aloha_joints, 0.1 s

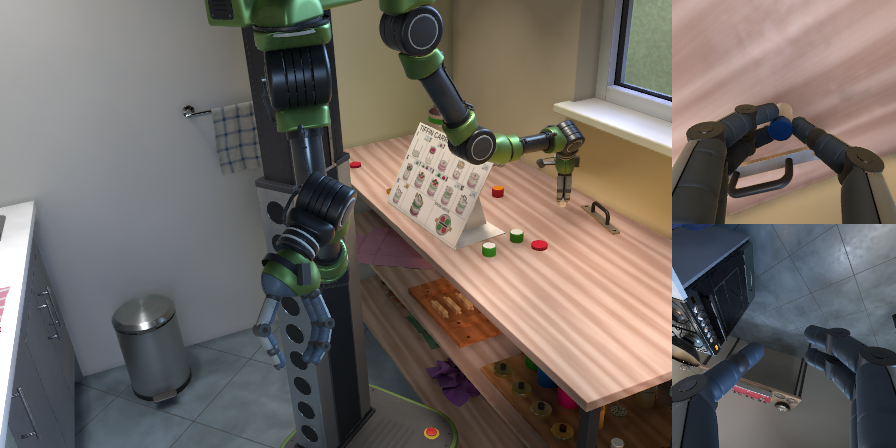R joints 47 9 133 -38 -89 -128, 351 -620 1180, 28 -42 -87, 36 88 -31, 36, tips 0 -27 145, 12 26 147, -12 26 147. L joints 59 22 64 -33 -62 -121, 325 732 849, 1 0 -100, -33 95 -1, 10, tips 0 14 145, 12 -13 146, -12 -14 146. Torso joints 724. Base. Camera 867 -1156 1762, -55 70 -45, 81 57 -9
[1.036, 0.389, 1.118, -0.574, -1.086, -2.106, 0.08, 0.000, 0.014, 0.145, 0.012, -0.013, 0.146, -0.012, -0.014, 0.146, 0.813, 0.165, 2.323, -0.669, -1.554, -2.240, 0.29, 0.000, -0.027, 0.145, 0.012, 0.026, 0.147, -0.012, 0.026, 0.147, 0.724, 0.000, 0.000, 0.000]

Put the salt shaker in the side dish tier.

[1.060, 0.321, 1.372, -0.521, -1.232, -2.236, 0.00, 0.000, 0.002, 0.140, 0.012, -0.004, 0.143, -0.012, -0.004, 0.143, 0.814, 0.165, 2.323, -0.668, -1.554, -2.240, 0.29, 0.000, -0.027, 0.146, 0.012, 0.026, 0.147, -0.012, 0.026, 0.147, 0.724, 0.000, 0.000, 0.000]
